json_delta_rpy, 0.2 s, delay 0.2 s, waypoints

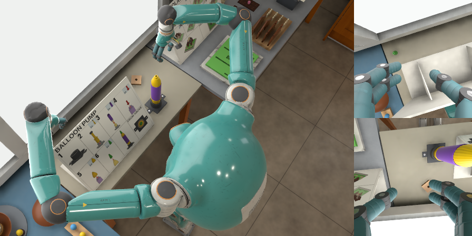R 437 -276 258, 1 1 -100, 5 100 1, 51, tips 0 -34 145, 12 33 146, -12 34 147. L 546 276 258, 17 -9 -98, -36 -93 2, 45, tips 0 36 146, 12 -27 147, -12 -27 147. Base. Camera -76 444 1466, 21 -38 -90, -80 -60 6

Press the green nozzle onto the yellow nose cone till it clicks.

{"right": {"position": {"x": 23.6, "y": -64.8, "z": -22.0}, "rotation": {"roll": -0.5, "pitch": -0.3, "yaw": 0.0}, "thumb": {"thumb_x": 0.0, "thumb_y": 0.8, "thumb_z": -0.2}, "index": {"index_x": 0.0, "index_y": -0.6, "index_z": 0.2}, "middle": {"middle_x": 0.0, "middle_y": -0.7, "middle_z": 0.2}}, "left": {"position": {"x": 18.0, "y": 26.0, "z": -60.0}, "rotation": {"roll": -1.0, "pitch": -3.3, "yaw": -7.0}, "grip": 0.21, "thumb": {"thumb_x": 0.0, "thumb_y": -9.2, "thumb_z": -0.2}, "index": {"index_x": 0.0, "index_y": 1.1, "index_z": -0.2}, "middle": {"middle_x": 0.0, "middle_y": 1.1, "middle_z": -0.2}}, "base": {"forward": -0.4, "left": -0.2, "turn_left": 0.0}}
